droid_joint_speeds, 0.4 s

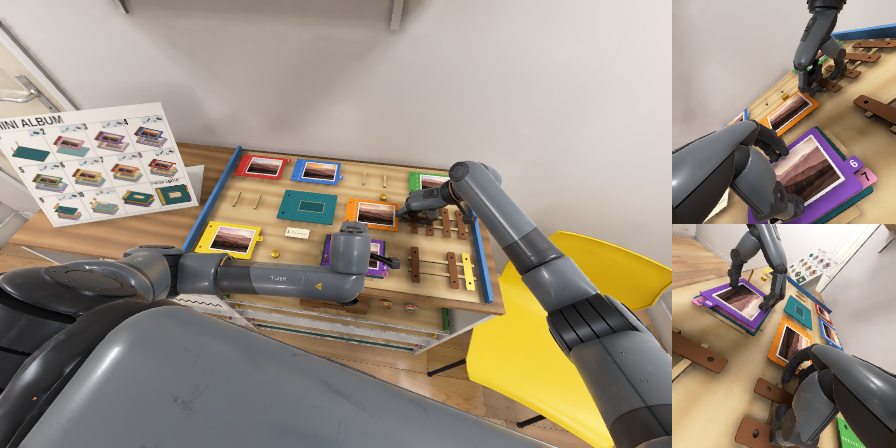R joints 43 26 -41 69 79 -69 -62, 600 -62 15, 0 0 -100, -1 100 0, 16, tips 17 24 108, 26 69 109, 6 44 75, -13 40 67. L joints 20 40 -67 121 -4 -88 88, 437 72 40, 0 0 -100, -98 -19 0, 58, tips 16 -10 124, 27 -83 124, 6 -86 125, -15 -79 121. Torso joints 762. Base. Head 19 56. Camera 117 23 644, 53 18 -83, 32 -95 0

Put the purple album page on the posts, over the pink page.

[0.00, 0.00, 0.00, 0.00, 0.00, 0.00, 0.00, 0.83, 0.000, 0.000, 0.000, 0.000, 0.000, 0.000, 0.000, 0.000, 0.000, 0.000, 0.000, 0.000, 0.03, 0.02, -0.03, 0.00, 0.02, 0.01, 0.03, 0.55, 0.000, 0.000, 0.000, 0.000, 0.000, 0.000, 0.000, 0.000, 0.000, 0.000, 0.000, 0.000, -0.001, 0.000, 0.000, 0.000, 0.00, 0.00]
